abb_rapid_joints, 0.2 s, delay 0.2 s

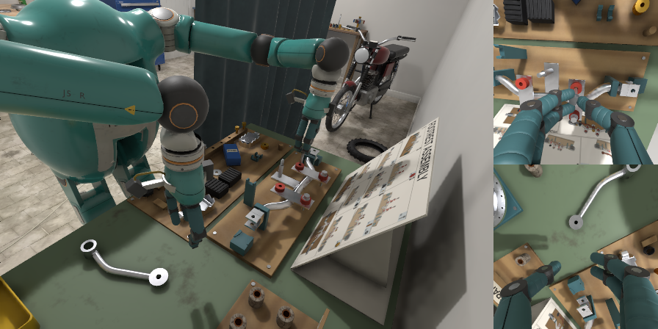R joints 106 56 -92 89 105 -78 -102, 521 -173 968, 0 1 -100, -90 44 1, 43, tips 0 -31 146, 12 29 146, -12 29 147. L joints 84 48 -51 69 83 -101 -53, 580 214 984, -1 -8 -100, -1 100 -8, 2, tips 0 10 144, 12 -10 146, -12 -8 146. Torso joints 471. Base. Camera 762 -406 1346, -41 71 -57, 83 55 9
T_ROB_R: MoveAbsJ [105.9,56.3,-92.1,88.6,104.7,-77.6,-102.3], vmax, fine, tool0;
T_ROB_R: g_MoveTo 43.0;
T_ROB_R: Set_thumb [0.0,-30.7,145.8];
T_ROB_R: Set_index [11.5,29.4,146.2];
T_ROB_R: Set_middle [-11.5,29.5,146.6];
T_ROB_L: MoveAbsJ [84.3,48.1,-50.7,69.2,83.1,-100.5,-52.7], vmax, fine, tool0;
T_ROB_L: g_MoveTo 1.8;
T_ROB_L: Set_thumb [0.0,10.1,144.5];
T_ROB_L: Set_index [11.5,-9.5,145.9];
T_ROB_L: Set_middle [-11.5,-8.0,145.9];
Set_torso [471.3];
Set_base [0.0,0.0,0.0];

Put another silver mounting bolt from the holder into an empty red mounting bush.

T_ROB_R: g_MoveTo 43.1;
T_ROB_R: Set_thumb [0.0,-30.6,145.9];
T_ROB_R: Set_index [11.5,29.2,146.2];
T_ROB_R: Set_middle [-11.5,29.4,146.6];
T_ROB_L: MoveAbsJ [83.7,48.0,-50.8,69.3,82.7,-99.9,-52.8], vmax, fine, tool0;
T_ROB_L: g_MoveTo 0.0;
T_ROB_L: Set_thumb [0.0,3.4,141.6];
T_ROB_L: Set_index [11.5,-4.3,143.9];
T_ROB_L: Set_middle [-11.5,-3.6,144.8];
Set_base [0.0,-0.1,0.0];
